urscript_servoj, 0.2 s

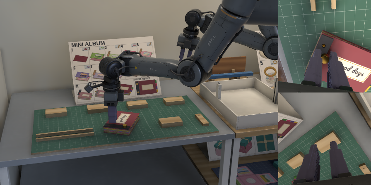R joints -30 -5 5 142 -2 -101 -95, 278 -262 191, 17 0 -98, -98 0 -17, 22. L joints 21 -8 -21 68 71 -91 143, 501 134 65, 0 -1 -100, 20 -98 1, 15. Torso joints 661. Base. Camera 80 1380 702, 23 -90 -37, -97 -24 -1
servoj([-0.5289, -0.0880, 0.0910, 2.4712, -0.0403, -1.7645, -1.6529]) # right
rq_move(196) # right
servoj([0.3703, -0.1441, -0.3730, 1.1795, 1.2435, -1.5844, 2.4968]) # left
rq_move(215) # left
set_torso([0.661])
set_base([0.000, 0.000, 0.0000])

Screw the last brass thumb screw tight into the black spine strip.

servoj([-0.5289, -0.0889, 0.0917, 2.4711, -0.0398, -1.7646, -1.6546]) # right
servoj([0.3979, -0.1706, -0.3187, 1.1276, 1.2500, -1.5401, 2.5556]) # left
rq_move(228) # left
set_base([0.000, 0.000, 0.0002])
